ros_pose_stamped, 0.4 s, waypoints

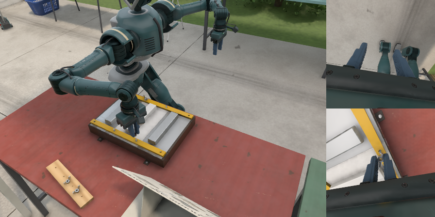R 332 -498 118, 0 -1 -100, -24 -97 1, 13. L 387 235 144, 1 0 -100, -4 -100 0, 57. Base. Camera 814 -999 842, -42 62 -66, 85 52 -5
right_pose: {position: {x: 0.3319, y: -0.4979, z: 0.1185}, orientation: {x: 0.993, y: -0.119, z: 0.000, w: 0.003}}
right_gripper: {position: 0.0131}
left_pose: {position: {x: 0.3866, y: 0.2349, z: 0.1439}, orientation: {x: 1.000, y: -0.018, z: 0.004, w: 0.001}}
left_gripper: {position: 0.0572}
base: {forward: 0.0000, left: 0.0000, turn_left: 0.000}

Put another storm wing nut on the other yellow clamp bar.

right_pose: {position: {x: 0.3315, y: -0.4965, z: 0.1098}, orientation: {x: 0.993, y: -0.119, z: 0.000, w: -0.001}}
right_gripper: {position: 0.0002}
left_pose: {position: {x: 0.3862, y: 0.2352, z: 0.1441}, orientation: {x: 1.000, y: -0.018, z: -0.004, w: 0.000}}
